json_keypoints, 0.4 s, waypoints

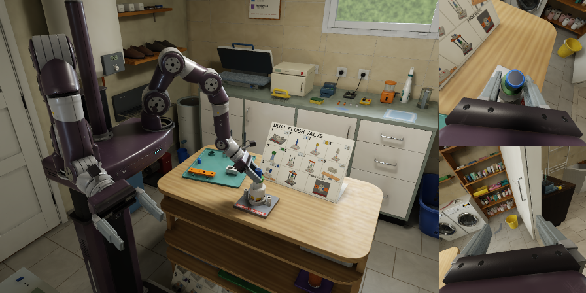R 448 -333 1277, 94 -16 -31, -20 -98 -10, 94. L 411 410 983, 69 19 -69, 26 -97 0, 47. Base. Camera 874 -706 1746, -45 77 -45, 86 50 -1
{"right": {"points": [335.4, -313.3, 1313.8, 459.2, -277.1, 1282.1, 436.5, -388.3, 1271.2]}, "left": {"points": [327.7, 387.7, 1066.2, 419.7, 377.9, 982.7, 402.4, 442.6, 982.9]}, "base": [0.0, 0.0, 0.000]}

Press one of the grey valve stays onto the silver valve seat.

{"right": {"points": [335.5, -313.2, 1313.9, 459.3, -277.0, 1282.1, 436.5, -388.2, 1271.2]}, "left": {"points": [327.9, 388.9, 1065.4, 421.3, 372.4, 981.9, 401.3, 449.2, 982.1]}, "base": [0.1, 0.0, 0.000]}
